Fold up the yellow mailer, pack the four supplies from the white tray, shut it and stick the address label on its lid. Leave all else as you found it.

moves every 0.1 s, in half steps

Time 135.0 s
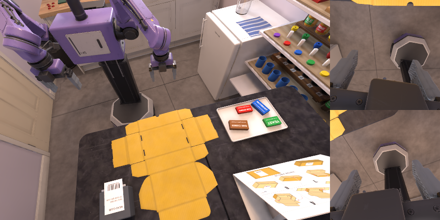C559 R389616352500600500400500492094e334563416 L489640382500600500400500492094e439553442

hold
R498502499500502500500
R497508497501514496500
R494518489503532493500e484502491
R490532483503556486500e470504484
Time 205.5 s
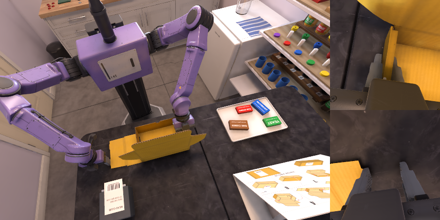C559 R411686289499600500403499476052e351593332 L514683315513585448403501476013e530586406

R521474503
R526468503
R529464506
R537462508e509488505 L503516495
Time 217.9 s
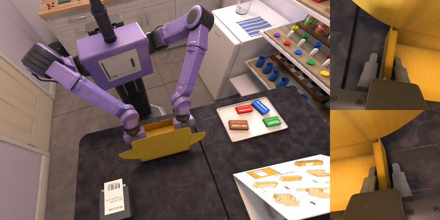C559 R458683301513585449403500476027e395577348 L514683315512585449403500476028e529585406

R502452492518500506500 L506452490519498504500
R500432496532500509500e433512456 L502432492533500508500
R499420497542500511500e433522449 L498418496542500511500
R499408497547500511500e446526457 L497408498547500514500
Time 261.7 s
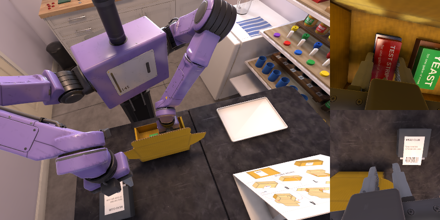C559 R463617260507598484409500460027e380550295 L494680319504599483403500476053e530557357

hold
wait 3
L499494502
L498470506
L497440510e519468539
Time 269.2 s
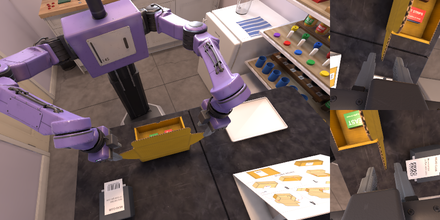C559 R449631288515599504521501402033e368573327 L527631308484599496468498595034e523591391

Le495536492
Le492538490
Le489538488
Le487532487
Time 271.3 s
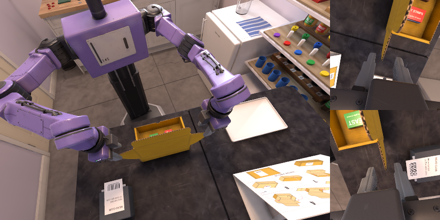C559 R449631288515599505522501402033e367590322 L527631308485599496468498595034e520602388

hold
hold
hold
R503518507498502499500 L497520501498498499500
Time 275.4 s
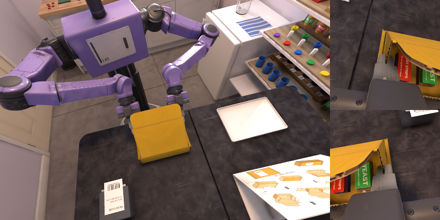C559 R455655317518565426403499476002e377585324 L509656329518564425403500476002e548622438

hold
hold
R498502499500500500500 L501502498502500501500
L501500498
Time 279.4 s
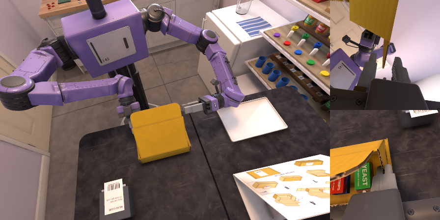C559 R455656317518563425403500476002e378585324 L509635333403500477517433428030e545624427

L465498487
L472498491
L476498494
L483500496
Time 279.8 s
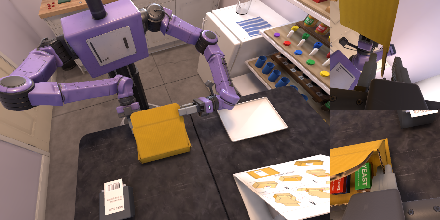C559 R455656317518563425403500476002e378585324 L504635331403500477517433428030e545624426

L491500499499502502470
hold
L500500500500500500500
hold
hold
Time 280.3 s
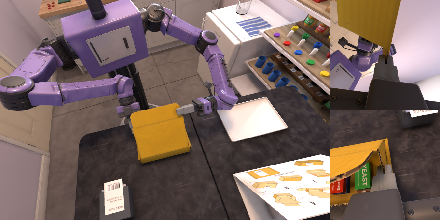C559 R455656317518564425403500476002e378585324 L502635331403500477517433428002e544624426

hold
R500500500498500499524
hold
hold
hold
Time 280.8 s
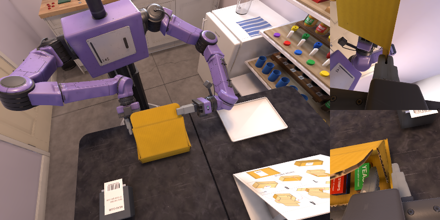C559 R455656317518563425403500476026e378585324 L503635331403500477517433428002e545624426

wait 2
R499498504
R496486517
R491472532
R488462545
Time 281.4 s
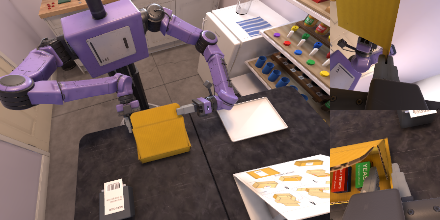C559 R455654319519563425403500476026e378584324 L503635331403500477517433428002e545624426

R482456543502498501500e493472507
R456446512508488510500e426478500
R424434474512474518500e350492503
R398426448515464524500e292504515
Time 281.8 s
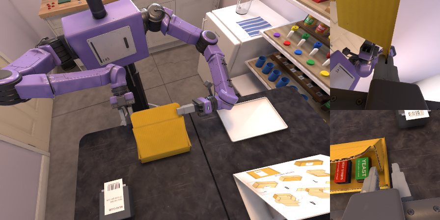C559 R449645323520566428405497470026e368579325 L503635331403500477517432428002e545624426

R387424439517460525474e280520538
R387420436517456525500e288536562
R388418434516454523500e313546581
R394418428515454521500e348550583
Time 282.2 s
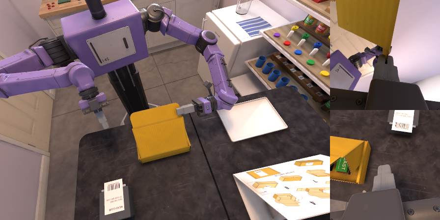C559 R432634314526576440415489449000e332584334 L502635331403500477517433428002e545624426

R410430425514454519500
R475472429514454519500
R546518437513452516500
R603556455513452516500
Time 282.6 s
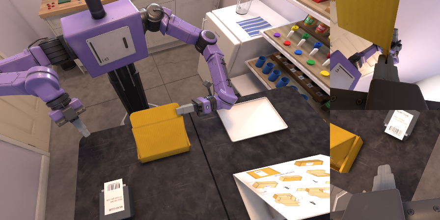C559 R421625301532584457436486424000e322588340 L502635331403500477517433428002e545624426

R628572469513452513500
R635578480512452510500e619502434
R635580483512450508500e622520441
R635582483511448505500
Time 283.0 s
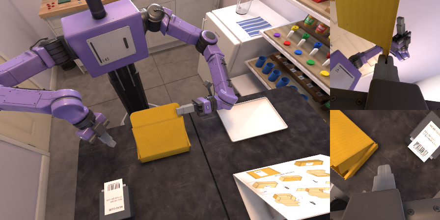C559 R443638296535590474462489408000e342587328 L502635331403500477517432428002e545624426

R638584482509448504500
R639584485509448501500
R636582486510450499500e641564482
R632580488509450497500
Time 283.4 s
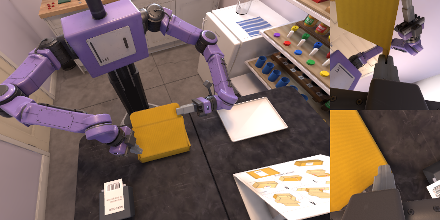C559 R467652293539592492492495400000e365594322 L502635331403500477517432428002e545624426

R625580488509452497500
R607576493506458494500
R584572500506466494500
R550568511503478495500
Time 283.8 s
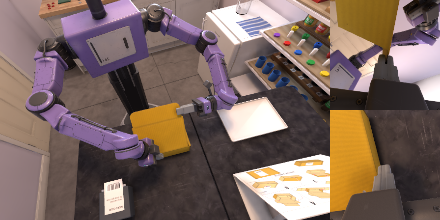C559 R486665291540591508518500402000e389605324 L502635331403500477517432428002e545624426

R522562517
R506542513
R500522507
hold
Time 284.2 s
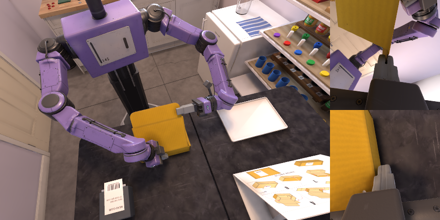C559 R488673294541591510523501403000e392610326 L502635331403500477517432428002e545624426

hold
hold
R500500500 L499508504474500493500
R501500503 L498516511445500486500e495522511
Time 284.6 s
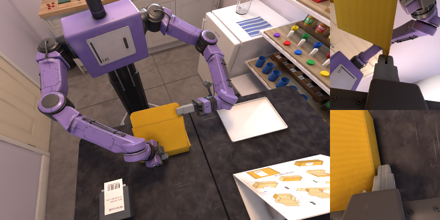C559 R488673294541591510523501403000e392610325 L502635331403500477516430430002e545624426

Re496506499 L497524515425500480500e493530515
L498528513419500478500
L498528511416500479500
L497526508416500479500
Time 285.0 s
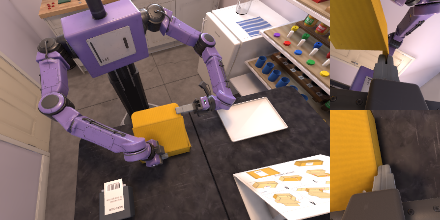C559 R489673294541591510523500403000e392610325 L502640334403500478506403475002e543629428

L498528506416500479500
L499528502416498479500
L499528497416498479500
L502528494418498480500
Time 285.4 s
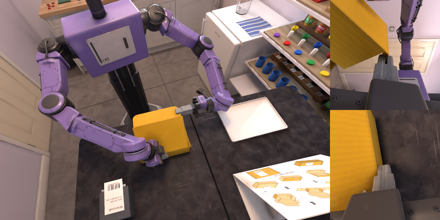C559 R489673294541591510523500403000e392610325 L502644334403500478496402518002e542633429

R500502500 L502528489419498478500e490514489
L503528488419498478500e492510487
L503528485419498478500e489510483
R500502500 L504526483424498481500e490504482
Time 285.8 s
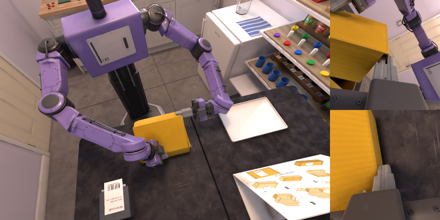C559 R488673294541591510523500403000e392611325 L502648333402500478486423563002e540635427

L503520485447498487500
L501514491
L497516505500496500500
L494526520516496505500
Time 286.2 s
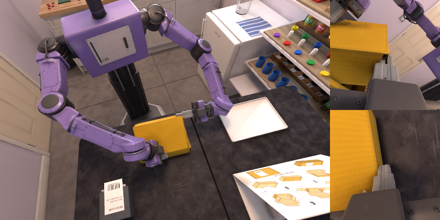C559 R488673294541591510523500403000e391610325 L502651333402500478483440578002e539635425

L490536530524498506500
L491538532528498509500
L492538531531498508500
L491536528531498508500
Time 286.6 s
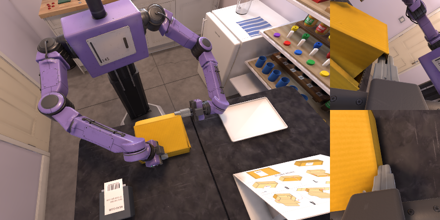C559 R488673294541591510523500403000e391610325 L501657339402500478485428567002e541636431

L494536524532498509500
L495534523531498508500
L497524515523500505500
L498508506514500504500
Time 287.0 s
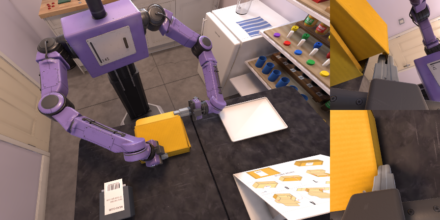C559 R488673294541591510523500403000e391610325 L500662342403500478487417555002e541636433

L501476496524500506500
L504446486541500510500
L506422476555500514500e515468491
L507424471557500515528
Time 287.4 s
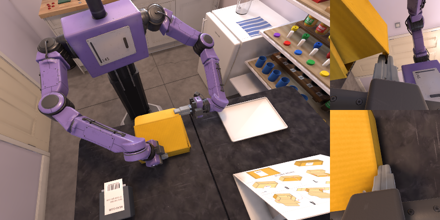C559 R488673294541591510523500403000e392610325 L500655340403500478491408538002e543633433

L505446477541500510500
L503470488
hold
L500498500502498501500
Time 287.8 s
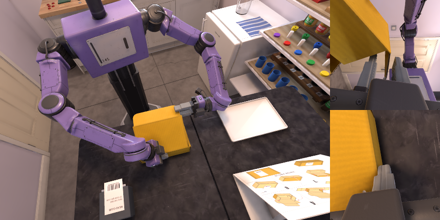C559 R488673294541591510523501403000e392611325 L501648337402500478495402520030e544630431

L500500500
L502500501
L518500505
L537500510
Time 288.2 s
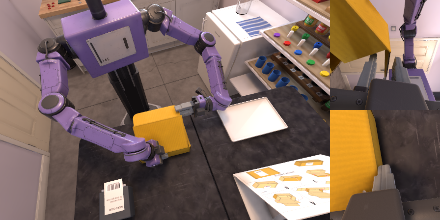C559 R488673294541591510523501403000e392611325 L501648338403500477495402520030e544630432

L552500512
L552496515497500498500
L537478517484498480500
L517456518471498460500
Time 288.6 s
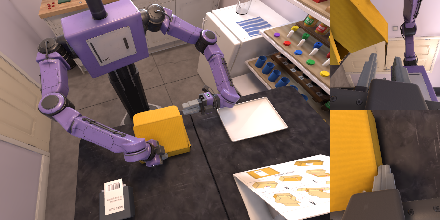C559 R489673294541591510523501403000e391611325 L510646340403504476490404524030e545628433

L501440520461498446500e525452550
L494434520458500439520e521452552
L492434519458504437500
L490434515457508434500
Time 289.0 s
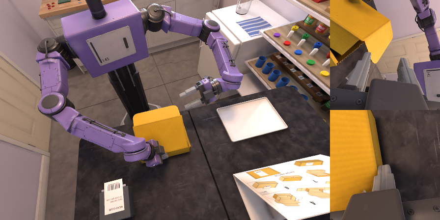C559 R488673294541591510523501403000e392610325 L510635343409531472459422547050e550619441

L477440506459514435500
L464448496462516437500
L450466482465520437500
L442482472468522436500e498486456
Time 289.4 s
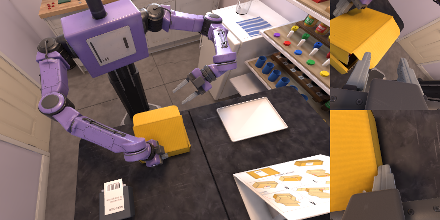C559 R488673294541591510523501403000e392610325 L503627342423557470441455567050e551612442

L439500465470526435500
L440510461474528438500
L441518459477532437500
L441520459479534436500
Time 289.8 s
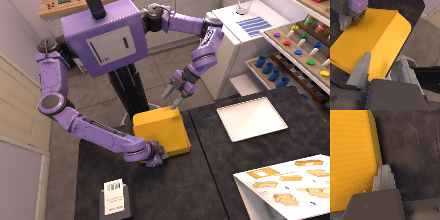C559 R488673294541591510523501403000e392610325 L493629336443577471444490582050e549610431

L441522459482538436500
L442522460485540435500e463478402
L442520460488542437500e456478402
L449518462493538441500
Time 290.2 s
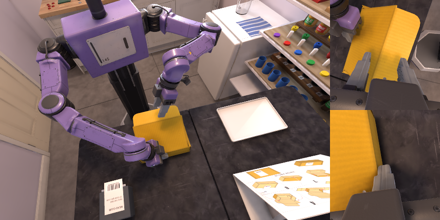C559 R488673294541591510523501403000e392611325 L483632329469591474467515593050e543606414

L463512473496526459500
L482506488498514477500
L497502498
hold
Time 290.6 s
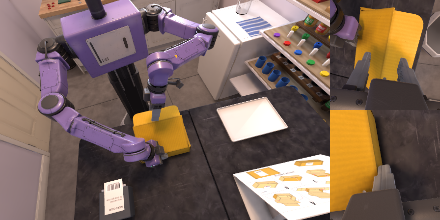C559 R488673294541591510523501403000e392610325 L479634327480595475478521595050e538603406

hold
hold
hold
hold
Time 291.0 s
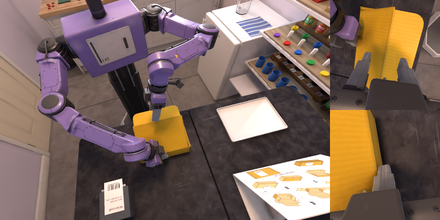C559 R488673294541591510523501403000e392610325 L479634327480595475478521595050e538603406

R499500502
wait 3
L492534502
L486564503e499536502
L484574506e499544504
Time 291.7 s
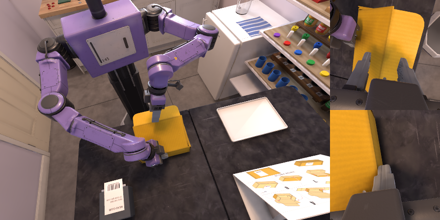C559 R488673294541591510523501403000e391610325 L479636327480595475478521595050e538605406

L490556508
L493540510
L497534512
L497538508
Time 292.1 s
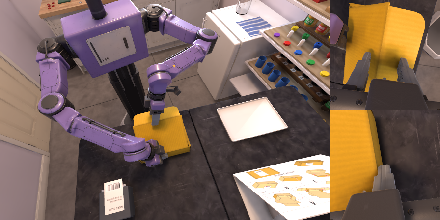C559 R488673294541591510523501403000e391610325 L477647328480595475478521595050e539610408

L499538502
L502538489
L505530482
L507524474e491518492
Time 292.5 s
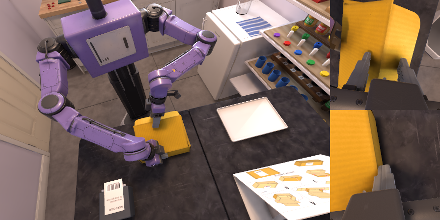C559 R488673294541591510523500403000e391610325 L477653328479595475478520595050e538613408

L509520472e489516488
L509520472e489516488
L507520474
L505514482
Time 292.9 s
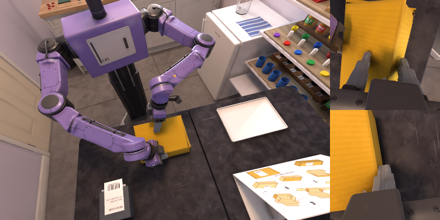C559 R488673294541591510523500403000e391611325 L478656324479595476478520596050e537615406

L503510488
L502514494
L502522497
L500528500
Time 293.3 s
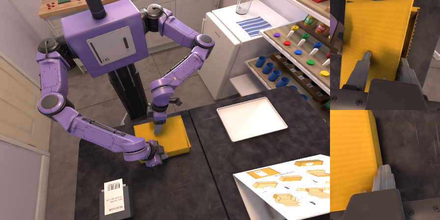C559 R488673294541591510523500403000e391611325 L478658323479595476478520596050e536616406

L499528504
L499524504
hold
L501508498502500501500
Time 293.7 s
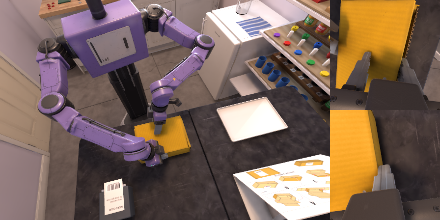C559 R488673294541591510523500403000e391611325 L478661324480594474478522595051e537617407

hold
hold
L499516502512500503500
L498524506520500506500
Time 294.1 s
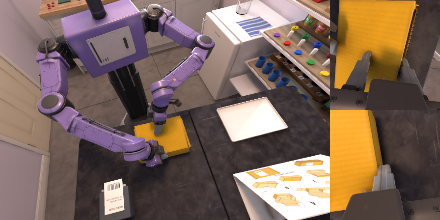C559 R488673294541591510523500403000e391611325 L478662324479595477478519596051e537617407

L498530506528500509500e481508478
L498530506531500508505
L501532503531500508500
L502530501526500507507
